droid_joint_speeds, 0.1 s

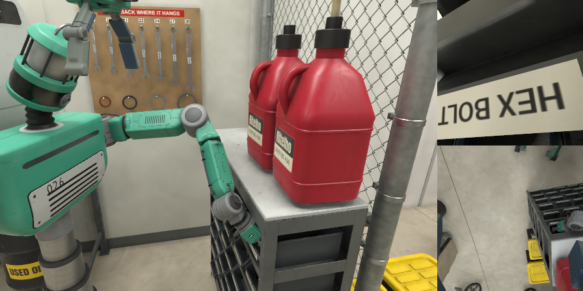R joints 167 14 35 67 -20 -110 26, 411 -239 606, 0 0 -100, 0 100 0, 116. L joints 101 9 43 83 -133 -44 112, 689 119 21, 71 2 -70, -6 100 -4, 25. Torso joints 325. Base. Camera 632 -599 633, -16 93 -34, 99 17 0

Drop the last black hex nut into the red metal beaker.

[0.00, 0.00, 0.00, 0.00, 0.00, 0.00, 0.00, 0.00, -0.04, 0.00, 0.03, 0.04, -0.22, -0.14, 0.24, 0.90, 0.000, 0.000, 0.000, 0.00]
